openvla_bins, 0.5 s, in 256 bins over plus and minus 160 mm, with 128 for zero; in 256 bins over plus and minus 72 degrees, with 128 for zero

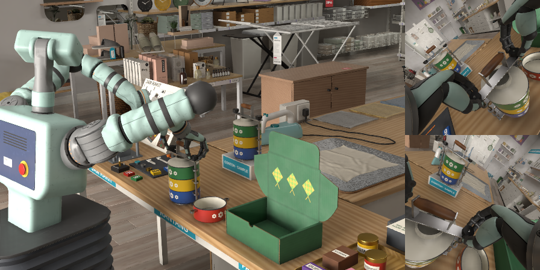R -26 72 1928, -3 88 48, 95 -13 30, 19, tips 12 23 104, 18 55 105, 3 54 105. L -110 41 2040, 10 99 11, -92 14 -36, 17, tips 15 -24 104, 17 -54 105, 3 -55 105. Base. Camera 812, -4 -96 -29

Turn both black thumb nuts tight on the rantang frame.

129 128 129 129 171 141 15 127 121 130 128 132 130 128 128 128 128 128 129 129 170 141 10 129 134 130 128 124 129 128 126 129 128 128 128
